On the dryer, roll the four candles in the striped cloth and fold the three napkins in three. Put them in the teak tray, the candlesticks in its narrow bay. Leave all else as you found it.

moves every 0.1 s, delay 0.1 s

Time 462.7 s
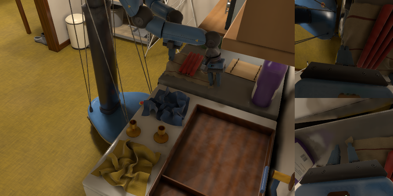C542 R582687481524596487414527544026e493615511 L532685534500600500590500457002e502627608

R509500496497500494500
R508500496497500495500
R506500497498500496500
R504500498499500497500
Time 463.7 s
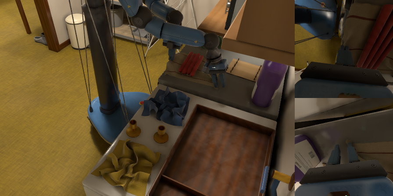C542 R587687479533593483418537543026e493616512 L532685534500600500590500457002e502627608

R501491499501500502500
R502487499502500503500
R501486499502500504500
R499487502502500505500 L499500501
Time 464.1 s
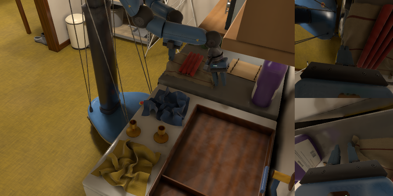C542 R587684478531594484417534543026e494615511 L532685534500600500590500457002e502627608

R496489505503500506500 L499500501500501500500
R492491509504500507500 L498501500
R488492512504500507500 L496502500
R486494513503500507500 L496502500500501500500
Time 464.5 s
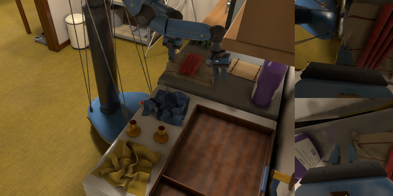C542 R586679480522597489414525545026e497613510 L532685534500600500590500456002e502627608

R485497514503500507500 L496502500
R486498514503500506500 L496502500500501500500
R488499513503500506500 L497502501
R488500512504500506500 L497502501500501500500
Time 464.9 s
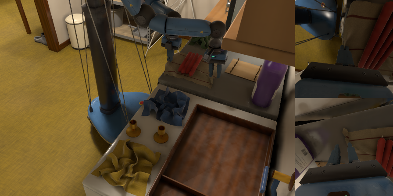C542 R580677486513599493412514546026e495614512 L530686534500600500589500455002e501628609

R488500512504500506500 L496502500
R488500511503500506500 L496502500
R490500510502500505500 L497502500500501500500
R493500508501500503500 L498501500
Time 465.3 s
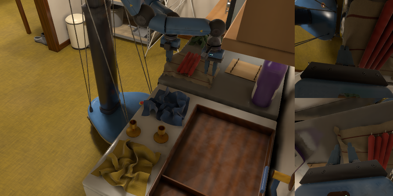C542 R574677491504600498411504546026e495614513 L529687534500600500589500455002e501628609

R496500505501500502500 L498501500
R498500502
hold
hold
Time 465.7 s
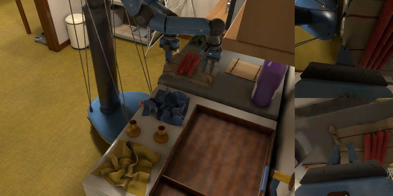C542 R572678494500600500411500546026e495615514 L528688534500600500589500454002e501628609

hold
L500499501500500500532
hold
L499500500
hold
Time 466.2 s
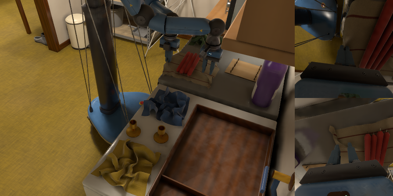C542 R572678494500600500411500546026e495615513 L528688534500600500589500454012e501628609

L500500500
hold
hold
hold
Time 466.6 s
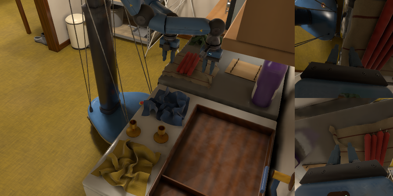C542 R572678494500600500411500546026e495615513 L528688534500600500589500454034e501628609

L499500500
hold
L499499501
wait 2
L500500500
hold
L497500502
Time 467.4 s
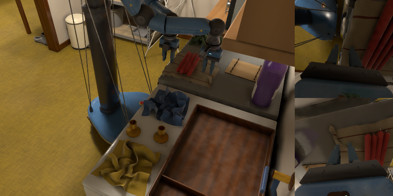C542 R572678494500600500411500546026e495615513 L528688534500600500589500454034e501628610

L492499507
R499499501 L490495510
L493490511
L499485512
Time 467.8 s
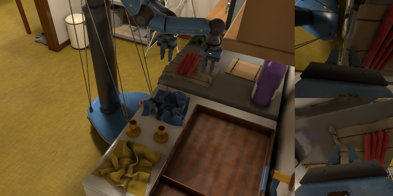C542 R572678494500600500411500546026e495615514 L525687537500600500589500454034e499628613

R500500502 L506481514
R499500504 L512482515
R499500505 L516488516
R499500505 L519493517
